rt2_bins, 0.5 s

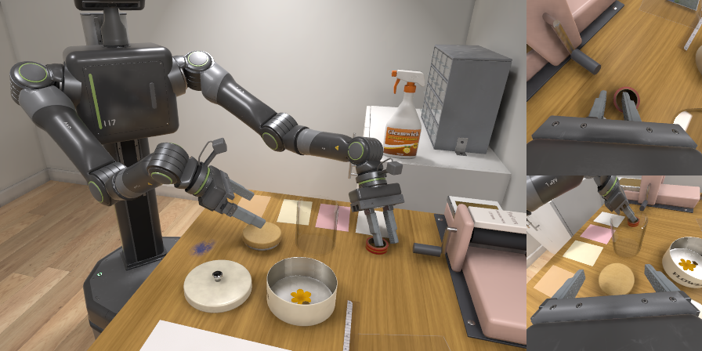R 637 144 91, 23 77 -59, 96 -29 0, 110. L 799 395 18, 60 -14 -79, -23 -97 0, 28. Camera 1254 -177 498, -79 44 -43, 49 87 0

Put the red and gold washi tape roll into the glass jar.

0 128 128 128 128 128 128 0 128 128 128 129 128 128 209
